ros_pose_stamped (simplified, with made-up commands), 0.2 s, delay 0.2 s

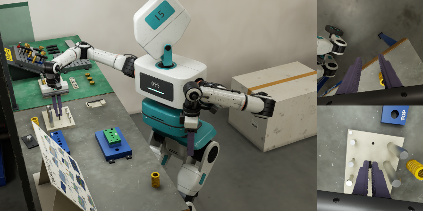R 396 -443 908, 0 0 -100, 88 -48 0, 8. L 350 350 1018, 0 0 -100, 84 55 1, 39. Base. Camera 1433 1108 1994, -66 -56 -51, -64 77 -2
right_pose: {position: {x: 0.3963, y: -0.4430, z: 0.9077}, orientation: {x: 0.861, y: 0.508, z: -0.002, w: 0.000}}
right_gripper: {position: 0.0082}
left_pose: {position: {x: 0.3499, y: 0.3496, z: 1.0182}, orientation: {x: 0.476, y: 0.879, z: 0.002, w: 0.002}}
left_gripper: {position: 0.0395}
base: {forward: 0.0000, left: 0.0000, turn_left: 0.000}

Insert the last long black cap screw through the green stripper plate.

right_pose: {position: {x: 0.3963, y: -0.4431, z: 0.9318}, orientation: {x: 0.861, y: 0.508, z: -0.001, w: 0.001}}
right_gripper: {position: 0.0003}
base: {forward: -0.0001, left: 0.0000, turn_left: 0.000}
